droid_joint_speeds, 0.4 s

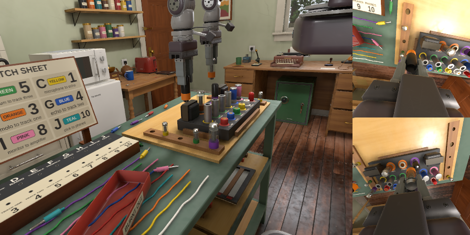R joints -12 40 15 93 -1 32 13, 477 -101 246, 0 -1 -100, 0 -100 1, 30. L joints -4 37 18 102 1 22 3, 445 160 224, 1 -1 -100, 0 -100 1, 30. Torso joints 912. Base. Camera 48 767 372, 55 -75 -36, -82 -57 -6

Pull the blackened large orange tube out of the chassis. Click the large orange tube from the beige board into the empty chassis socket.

[-0.20, 0.34, 0.11, -0.19, 0.00, -0.26, 0.21, 0.78, 0.62, 0.12, 0.10, -0.05, 0.02, -0.17, -0.64, 1.00, 0.000, 0.000, 0.000, 0.000]
